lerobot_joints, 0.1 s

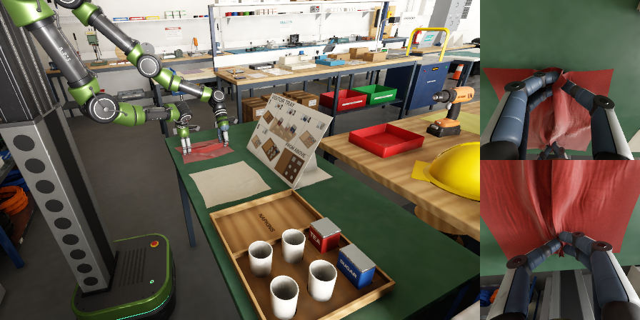R joints -34 10 68 40 -65 102, 426 93 15, 0 0 -100, 16 -99 0, 0, tips 0 -8 143, 12 7 144, -12 11 144. L joints -4 34 30 44 -63 81, 626 117 14, 0 1 -100, 14 -99 -1, 0, tips 0 8 142, 12 -9 143, -12 -9 144. Torso joints 816. Base. Camera 441 -1106 579, 19 86 -47, 97 -24 -4
{"right_j1.pos": -34.5, "right_j2.pos": 10.1, "right_j3.pos": 68.1, "right_j4.pos": 39.9, "right_j5.pos": -64.5, "right_j6.pos": 102.0, "right_grip.pos": 0, "right_thumb_x.pos": 0.0, "right_thumb_y.pos": -8.1, "right_thumb_z.pos": 142.9, "right_index_x.pos": 11.5, "right_index_y.pos": 7.2, "right_index_z.pos": 144.5, "right_middle_x.pos": -11.5, "right_middle_y.pos": 11.4, "right_middle_z.pos": 144.2, "left_j1.pos": -3.8, "left_j2.pos": 34.4, "left_j3.pos": 30.0, "left_j4.pos": 44.4, "left_j5.pos": -63.1, "left_j6.pos": 81.1, "left_grip.pos": 0, "left_thumb_x.pos": 0.0, "left_thumb_y.pos": 8.4, "left_thumb_z.pos": 142.1, "left_index_x.pos": 11.5, "left_index_y.pos": -9.5, "left_index_z.pos": 143.5, "left_middle_x.pos": -11.5, "left_middle_y.pos": -8.6, "left_middle_z.pos": 143.5, "t1.pos": 816.0, "forward.pos": 0.0, "left.pos": 0.0, "turn_left.pos": 0.0}

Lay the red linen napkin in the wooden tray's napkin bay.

{"right_j1.pos": -34.4, "right_j2.pos": 10.2, "right_j3.pos": 67.6, "right_j4.pos": 40.0, "right_j5.pos": -64.4, "right_j6.pos": 101.8, "right_grip.pos": 6, "right_thumb_x.pos": 0.0, "right_thumb_y.pos": -11.7, "right_thumb_z.pos": 144.5, "right_index_x.pos": 11.5, "right_index_y.pos": 10.2, "right_index_z.pos": 146.2, "right_middle_x.pos": -11.5, "right_middle_y.pos": 14.8, "right_middle_z.pos": 145.7, "left_j1.pos": -3.8, "left_j2.pos": 34.8, "left_j3.pos": 28.9, "left_j4.pos": 44.6, "left_j5.pos": -62.8, "left_j6.pos": 80.6, "left_grip.pos": 6, "left_thumb_x.pos": 0.0, "left_thumb_y.pos": 12.7, "left_thumb_z.pos": 144.2, "left_index_x.pos": 11.5, "left_index_y.pos": -11.9, "left_index_z.pos": 145.9, "left_middle_x.pos": -11.5, "left_middle_y.pos": -12.7, "left_middle_z.pos": 145.6, "t1.pos": 815.5, "forward.pos": 0.0, "left.pos": 0.2, "turn_left.pos": 0.0}
